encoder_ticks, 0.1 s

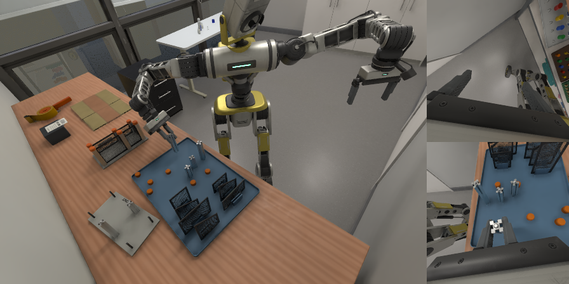R joints 112 129 -117 133 -75 67 -55, 257 -340 942, 36 53 -77, 83 -56 0, 20. L joints 39 102 -24 116 106 -99 21, 300 431 1069, 0 0 -100, 0 -100 0, 110. Torso joints 417. Base. Camera 923 -84 1551, -71 -8 -70, 2 99 -13
3320,3511,715,3556,1200,2808,1424,20,2493,3212,1773,3372,3250,917,2290,110,417,0,0,2048

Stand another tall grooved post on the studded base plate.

3330,3471,733,3501,1187,2771,1508,0,2494,3213,1773,3372,3250,917,2290,110,417,0,0,2048
